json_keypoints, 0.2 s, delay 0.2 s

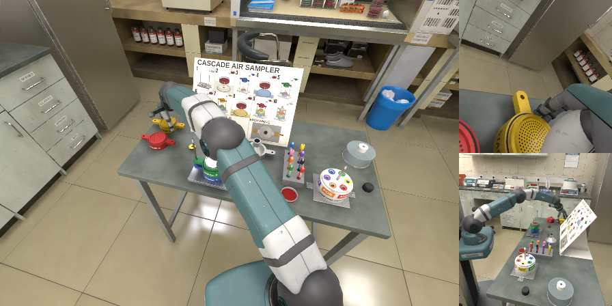R 773 304 826, 0 0 -100, 93 37 0, 83, tips 15 -1 125, 21 99 126, 4 95 125. Base. Head -10 48. Camera 18 159 1427, 66 -12 -74, -17 -98 0
{"arm": {"points": [773.2, 303.8, 946.2, 725.9, 284.8, 826.0, 821.0, 323.1, 826.3], "thumb": [15.3, -0.8, 124.9], "index": [20.9, 98.9, 126.4], "middle": [4.4, 94.8, 125.4]}, "base": [0.0, 0.0, 0.000], "head": [-0.174, 0.838]}

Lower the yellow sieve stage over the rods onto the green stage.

{"arm": {"points": [773.1, 303.9, 946.2, 737.7, 289.5, 826.1, 809.2, 318.3, 826.3], "thumb": [16.3, 23.7, 124.8], "index": [21.0, 88.4, 128.0], "middle": [4.4, 84.5, 124.4]}, "base": [0.2, 0.0, 0.000]}
